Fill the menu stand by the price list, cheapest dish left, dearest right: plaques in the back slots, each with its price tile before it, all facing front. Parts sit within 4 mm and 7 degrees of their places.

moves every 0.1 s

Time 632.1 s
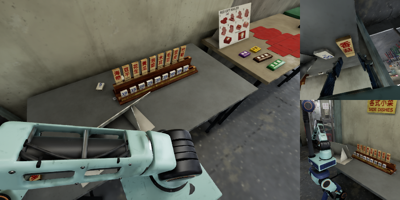C553 R371655279466565568410500456059e442542260

R499505502
R497510504500501500500
R498512504
R500511501
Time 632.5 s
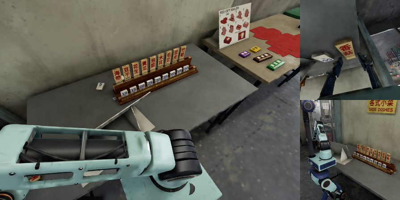C553 R370659280467565569410500457059e441544260

R500509500
R499507500
R500504500
hold
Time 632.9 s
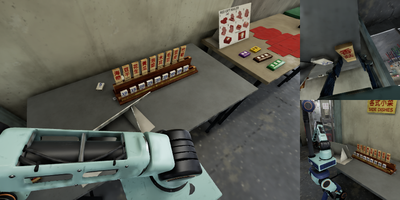C553 R370662280467565569410500457059e439546259

R500500500
R499500500500500500471
hold
hold
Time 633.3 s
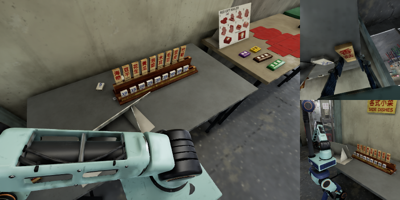C553 R370662280467565569410500457050e439546259

hold
hold
hold
hold
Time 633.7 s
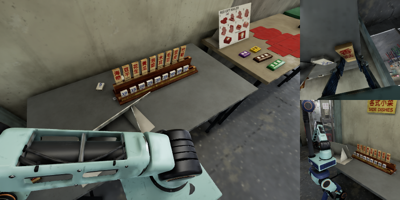C553 R370662280467565569410500457041e439546259

hold
R500496500
R501491500
R501484501
R504478504
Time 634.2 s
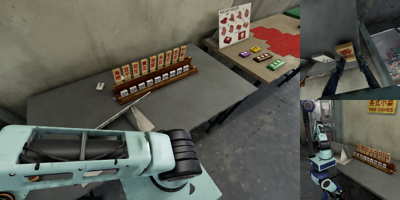C553 R370658280467564569410500456041e441544260

R514472515496503498500
R526470527492507497500
R537473538488516496500
R544478543486524496500
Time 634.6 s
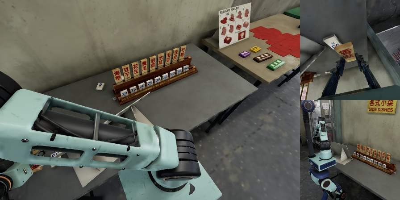C553 R378647288473571565407499463041e451529270

R548482544484529497500
R550484544483532498500
R551486544482534500500
R551487543483535502500
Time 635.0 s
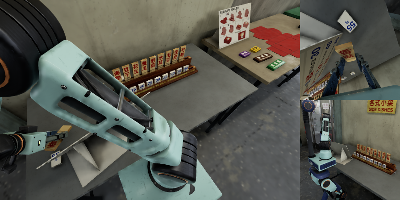C553 R399639307501586552400497506041e464519285

R552487542484535504500
R552488541485535506500
R552489541486535508500
R553489542487535509500
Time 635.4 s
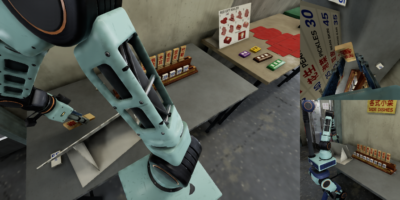C553 R424633327513596523421496561041e482511295

R553488542489535511500
R552489541491535512500
R552490540493533513500
R552490541494533513500
